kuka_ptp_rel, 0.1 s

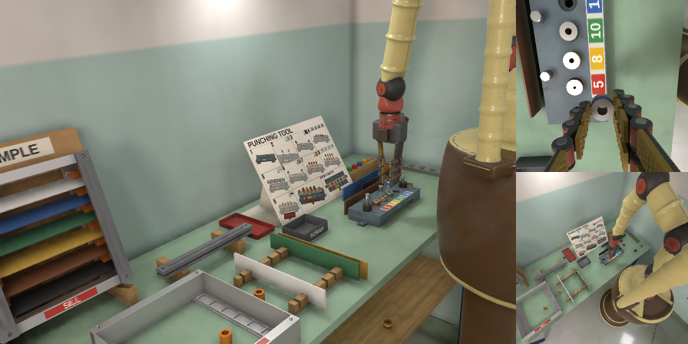R joints -8 12 49 107 4 12 -106, 414 62 964, -1 1 -100, -94 -35 1, 26. Torso joints 416. Base. Camera -640 997 1483, 86 -40 -33, -44 -89 -7

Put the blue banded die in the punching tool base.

PTP_REL {A1 2.58, A2 1.16, A3 -0.60, A4 -1.75, A5 -0.11, A6 1.19, A7 -2.47}
GRIP(0.0)
